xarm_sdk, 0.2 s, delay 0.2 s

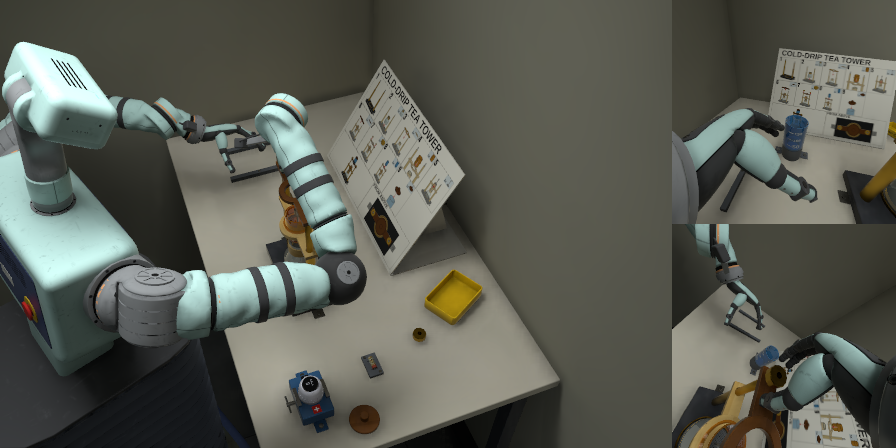R 482 -22 1056, 0 0 -100, 65 76 0, 50, tips 13 8 104, 18 71 106, 3 71 105. L 501 155 920, 14 -76 -64, -98 -18 0, 81, tips 13 9 103, 17 -88 105, 3 -88 105. Base. Camera -100 -882 2012, 43 51 -75, 76 -65 -1
right.set_servo_cartesian([482.1, -22.2, 1056.5, 179.8, 0.0, 139.6])
right.set_gripper_position(526)
right.move_thumb(12.6, 8.1, 104.5)
right.move_index(18.1, 70.6, 105.7)
right.move_middle(3.1, 70.7, 105.3)
left.set_servo_cartesian([500.8, 155.5, 920.3, -179.8, -50.1, -80.0])
left.set_gripper_position(850)
left.move_thumb(12.7, 8.8, 103.2)
left.move_index(17.5, -87.5, 104.7)
left.move_middle(3.0, -88.0, 105.1)
base.move(0.0, 0.0, 0.0)

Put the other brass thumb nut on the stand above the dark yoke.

right.set_servo_cartesian([485.3, -34.0, 1077.1, 179.9, 0.0, 140.3])
right.set_gripper_position(532)
right.move_thumb(12.7, 8.0, 104.3)
right.move_index(18.1, 70.2, 105.5)
right.move_middle(3.1, 70.9, 105.0)
left.set_servo_cartesian([500.9, 155.6, 920.2, -179.8, -50.1, -80.0])
left.move_thumb(12.8, 9.4, 103.2)
left.move_index(17.4, -87.7, 105.2)
left.move_middle(3.1, -88.2, 105.1)
base.move(0.0, 0.1, 0.0)
